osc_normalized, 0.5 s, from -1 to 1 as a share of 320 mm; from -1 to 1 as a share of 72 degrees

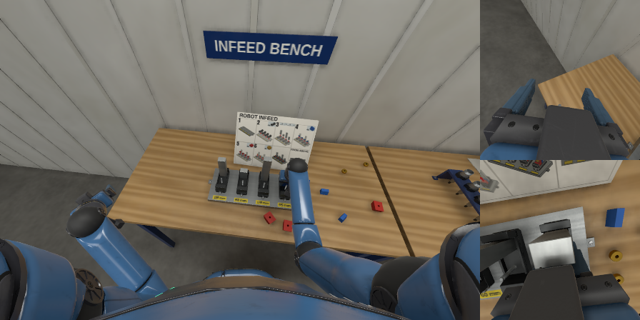R 551 -249 61, 23 -4 -97, -15 -99 0, 38. L 393 507 265, 58 55 -60, 71 -70 5, 94. Base. Camera 105 -2 851, 61 -2 -80, -3 -100 0

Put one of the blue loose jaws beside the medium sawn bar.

[0.001, 0.000, -0.005, 0.000, 0.000, -0.007, -0.01, 0.000, 0.000, 0.000, 0.000, 0.000, 0.000, -1.00, 0.000, 0.000, 0.000]
